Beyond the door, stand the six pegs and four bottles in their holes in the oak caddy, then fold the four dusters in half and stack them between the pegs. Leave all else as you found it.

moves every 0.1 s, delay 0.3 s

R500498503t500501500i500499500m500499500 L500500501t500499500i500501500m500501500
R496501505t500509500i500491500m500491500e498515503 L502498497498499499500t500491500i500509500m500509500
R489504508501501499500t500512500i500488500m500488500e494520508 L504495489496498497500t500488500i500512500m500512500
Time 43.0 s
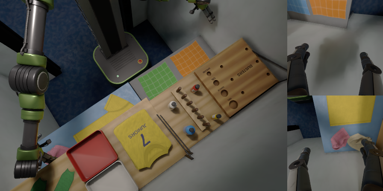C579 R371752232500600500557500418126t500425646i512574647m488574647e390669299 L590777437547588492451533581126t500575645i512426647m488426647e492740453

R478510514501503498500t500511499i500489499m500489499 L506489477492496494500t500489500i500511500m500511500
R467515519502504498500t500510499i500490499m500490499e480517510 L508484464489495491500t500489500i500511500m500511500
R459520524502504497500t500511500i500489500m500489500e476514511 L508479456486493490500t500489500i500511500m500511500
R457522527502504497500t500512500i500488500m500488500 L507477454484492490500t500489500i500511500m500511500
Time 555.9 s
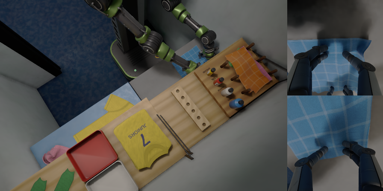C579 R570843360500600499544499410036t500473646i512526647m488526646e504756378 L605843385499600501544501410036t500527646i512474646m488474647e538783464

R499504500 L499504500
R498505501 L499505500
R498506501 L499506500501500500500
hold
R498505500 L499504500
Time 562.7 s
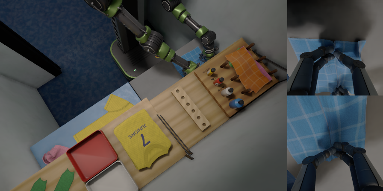C579 R570845360500600499544499410000t500494641i512505644m488499643e505755377 L605844385499600501544501410000t500505644i512489642m488493646e539783464

Ri500490496m500489495
Rt500510495
hold
L498505501
Rt500511495
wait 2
R497500503t500507496i500493496m500492496
R497497505500501500500t500495501i500505500m500507501
R497497505t500480504i500519502m500518502
Rt500476504i500522503m500524502
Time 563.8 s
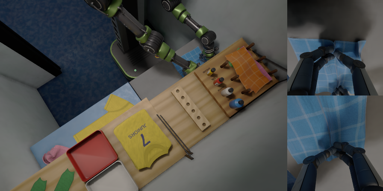C579 R570845360500600499544499410000t500495641i512504644m488499644e505754377 L605844385499600501544501410000t500505644i512489642m488493646e539783463

R499498501t500481503i500520502m500524502
Rt500487501i500511501
Rt500492500i500505500
Rt500494500m500505500
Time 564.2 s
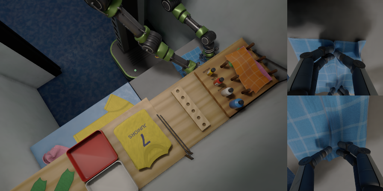C579 R570844361501600499543499410026t500476645i512522646m488517646e503757378 L605844385499600501544501410000t500505644i512489642m488493646e539783463

hold
Rt500498500i500499500m500499500
Rt500508499i500494499m500493499
Rt500516496i500488497m500487497
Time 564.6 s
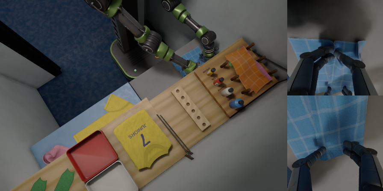C579 R570844361500600499543499410045t500467645i512529646m488529646e503757378 L605844385499600501544501410000t500505644i512489642m488493646e539783463

Rt500521494i500485496m500484496
Rt500513497i500490498m500490498
Rt500489504i500510503m500511503
Rm500515503
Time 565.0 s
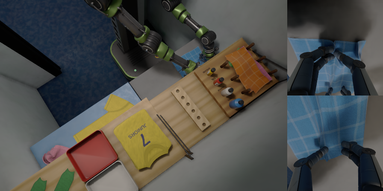C579 R570844361500600499543499410020t500481642i512519644m488517644e503757378 L605844385499600501544501410000t500505644i512489642m488493646e539783463

hold
hold
Rt500497500
hold
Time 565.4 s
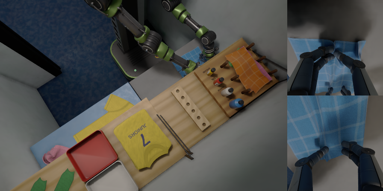C579 R570844361500600499543499410037t500472645i512527647m488527646e503757378 L605844385499600501544501410000t500505644i512489642m488493646e539783463

R499501500t500498500
R499502500
R499504500i500501500
R499505500
Ri500502500m500501501
hold
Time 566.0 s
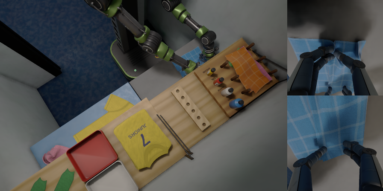C579 R570844361500600499543499410041t500470645i512528647m488528646e504757378 L605844385499600501544501410000t500505644i512489642m488493646e539783463

hold
R499504501i500503500m500502501
R499503501t500499501
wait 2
Ri500500501m500503501
Rt500498501i500499500
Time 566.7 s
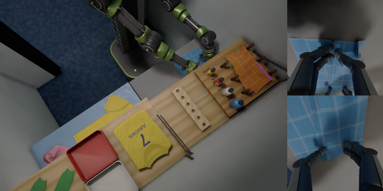C579 R570844361500600499543499410042t500470645i512530646m488528646e504756378 L605844385500600501544501410000t500505644i512489642m488493646e539783463

Ri500499500
Rt500503501i500496500m500497501
Rt500505500i500495500m500496500
Rt500505500m500495500
Rt500506499i500495500m500495500
Ri500495500m500499500
Rt500506500i500495500
Rt500505500i500495500
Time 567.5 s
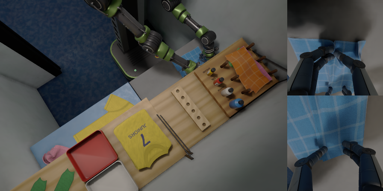C579 R570844361500600499543499410037t500473646i512525646m488527647e504756378 L605844385500600501544501410000t500505644i512489642m488493646e539783463

Rt500505500
Rt500506500i500494500
Ri500499500
Rt500507499
Rt500507499i500499499
Rt500507499
R499504500t500507500
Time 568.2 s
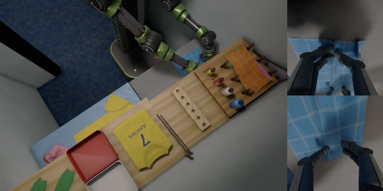C579 R570844361500600499543499410029t500479646i512523647m488527647e504756378 L605844385500600501544501410000t500505644i512489642m488493646e539783463

Rt500507499i500499500
Rt500507499m500499500
Rt500508499
hold
Rm500499500
Rt500509499
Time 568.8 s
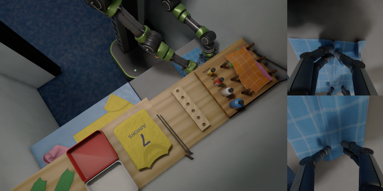C579 R570844362500600500543500410027t500482647i512522647m488528647e504756378 L605844385500600501544501410000t500505644i512489642m488493646e539783463

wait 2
Rt500510498
Rt500510498
hold
Rt500511498
hold
Rt500511498
Rt500511498
Rt500511498
Rt500512497
Rt500511495i500497499m500497499
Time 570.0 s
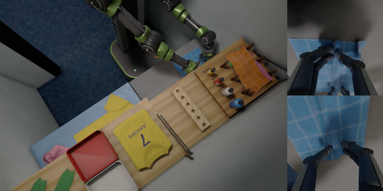C579 R569843362500600501543501410022t500486648i512522647m488528647e504756378 L605844385500600500544501410000t500505644i512489642m488493646e539783463

Rt500519491i500490497m500490497
Rt500523488i500485495m500485496
Rt500519489i500485495m500485496
Rt500512493m500488497
Ri500488496
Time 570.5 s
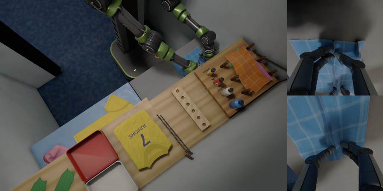C579 R570844361500600500543500410003t500500642i512516645m488523645e504756378 L605844385499600501544501410000t500505644i512489642m488493646e539783463

Rm500491498
hold
hold
R498502501t500511494
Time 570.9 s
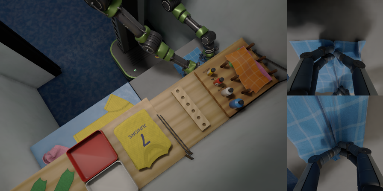C579 R570845361501600499543499410000t500505640i512515645m488517644e504756378 L605844385499600501544501410000t500505644i512489642m488493646e539783463

Ri500487496
Rm500491497
hold
R498503500
Rt500512493
hold
hold
hold
Rm500490497
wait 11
R498503501499500499500 L498503502
R498501502498500498500 L498502502
R497499502496500495500i500486495 L498500502
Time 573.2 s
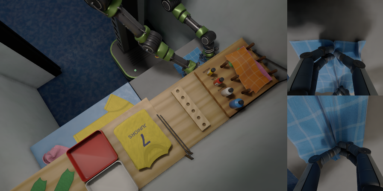C579 R570844361501600499543499410000t500505641i512515645m488517645e504756378 L605844385499600501544501410000t500505644i512489642m488493646e539783463

R496497503495499494500 L497497503
R496495504494500492500 L497494503500500499500
R496493504494500492500 L497492503
R496492505493500492500 L497491503499500498500t500482490i500501500
